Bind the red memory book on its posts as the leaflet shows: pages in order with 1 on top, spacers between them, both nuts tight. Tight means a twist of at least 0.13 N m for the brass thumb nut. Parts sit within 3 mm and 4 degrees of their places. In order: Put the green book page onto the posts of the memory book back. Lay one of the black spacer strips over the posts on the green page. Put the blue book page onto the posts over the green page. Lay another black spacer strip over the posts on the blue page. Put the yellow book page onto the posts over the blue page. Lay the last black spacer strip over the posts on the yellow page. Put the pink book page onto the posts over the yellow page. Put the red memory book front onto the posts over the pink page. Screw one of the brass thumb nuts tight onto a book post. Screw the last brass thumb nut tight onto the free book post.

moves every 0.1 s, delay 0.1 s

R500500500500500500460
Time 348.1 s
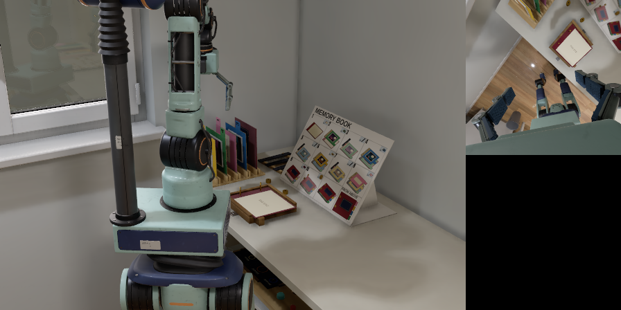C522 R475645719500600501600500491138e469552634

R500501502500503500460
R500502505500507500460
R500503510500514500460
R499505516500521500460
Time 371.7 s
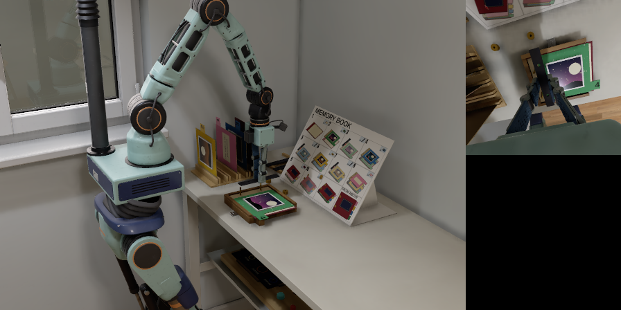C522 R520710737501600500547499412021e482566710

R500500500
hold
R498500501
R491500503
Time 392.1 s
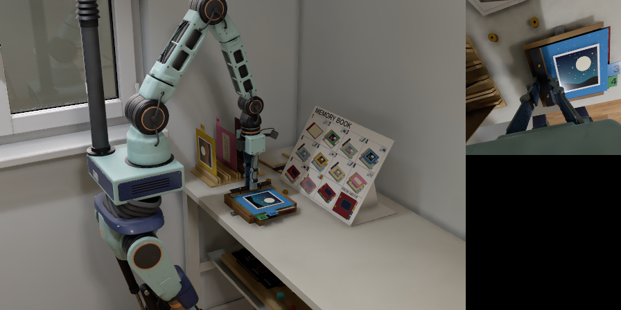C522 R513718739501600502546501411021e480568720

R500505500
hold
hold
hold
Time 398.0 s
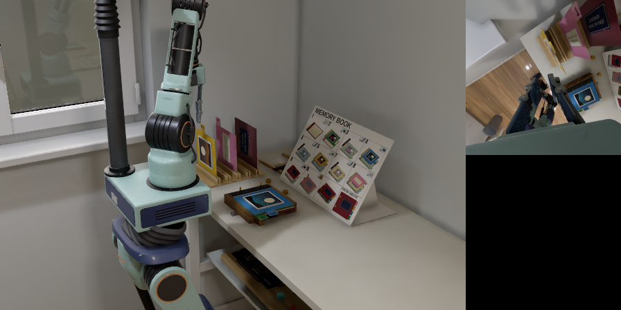C522 R460668773502600502597497526026e468560693

R472487529500485501500
R482492518501491500500
R492495508501496500500
R498499503
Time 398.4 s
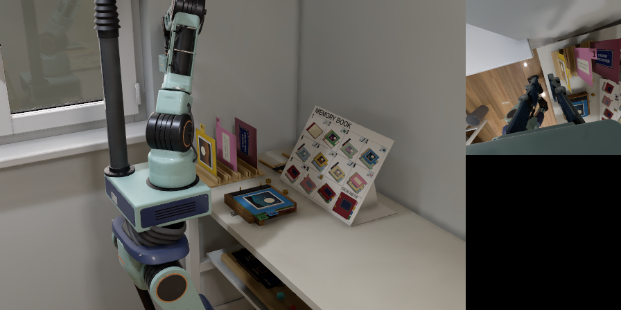C522 R447662786502600502588497548026e466566703

hold
hold
R509502501
R521506502
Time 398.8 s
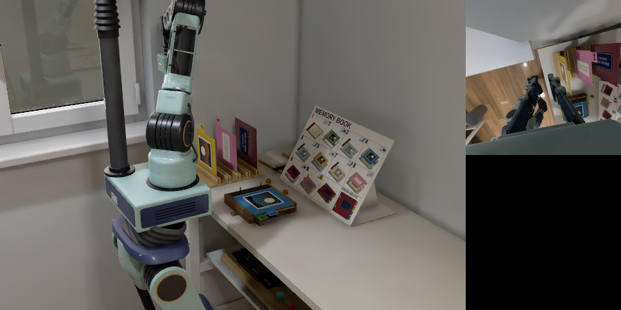C522 R447662787502600502587497549026e466566704

R536511504
R545515505
R540519504
R527522503
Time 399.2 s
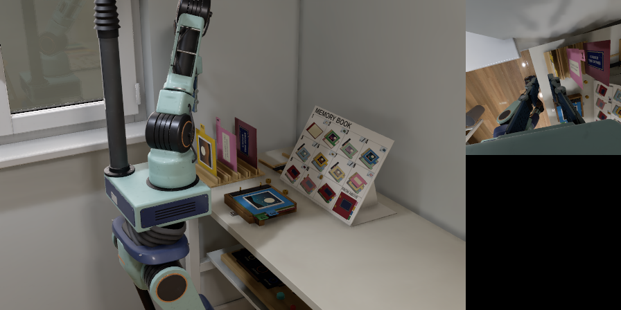C522 R458665788502600502587497548026e472568705

R514524502501499499500
R507526501
R503523501
R501518501500500500474
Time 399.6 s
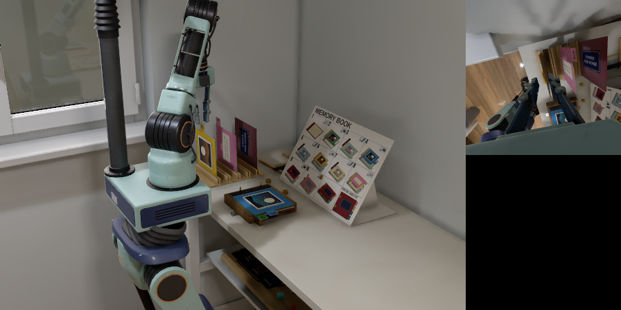C522 R469677789502600503587497549026e475571708

R500510500
hold
R500500500
hold
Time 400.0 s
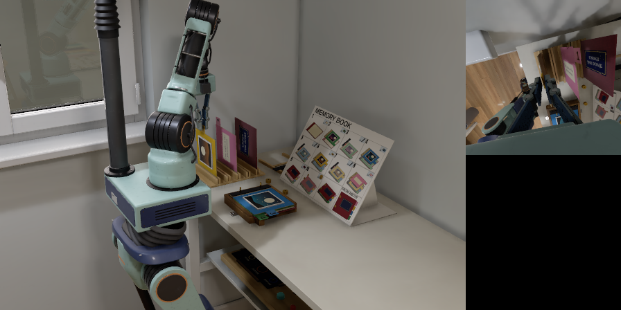C522 R469682790502600503587497549003e476573710

hold
hold
hold
R499490500500500500500
R500478498
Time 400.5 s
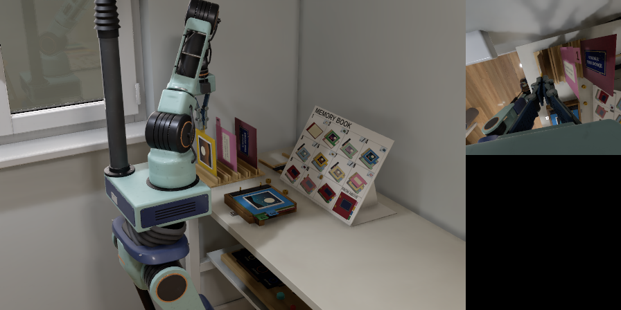C522 R469682790502600503587497549001e476573710

R505464491501503504500
R511459482502507508500
R521478469504512515500
R529502459505516520500
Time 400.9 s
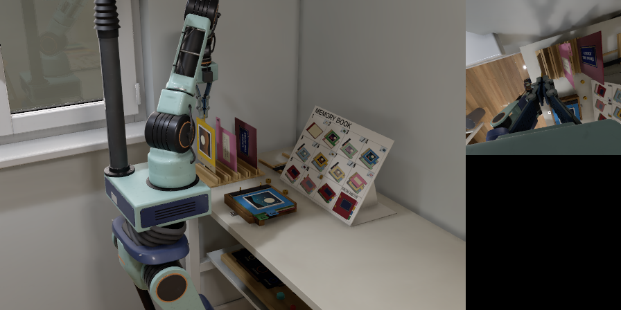C522 R472668786497600505590501544001e477566700

R535516455506518523500
R535518455506519523500
R533518456506518522500
R534518455506518522500
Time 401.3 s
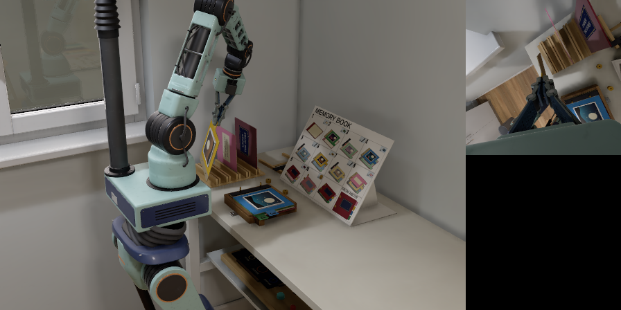C522 R484671770472594517594524525001e487561682

R534518455506518522500
R535517456506518522500
R535517456506518522500
R535517456506518522500
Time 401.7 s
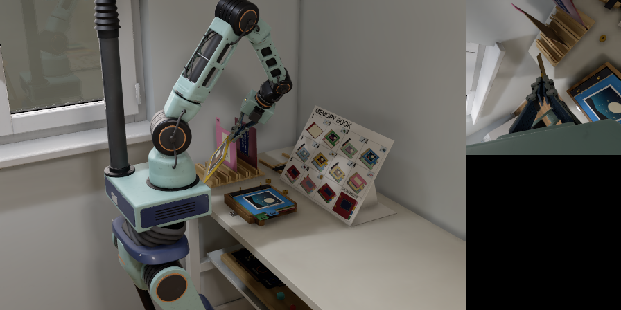C522 R501680747448575540582557501001e503566667

R535517456506518521500
R536518455506518521500
R536517456506518522500
R535517456506518522500
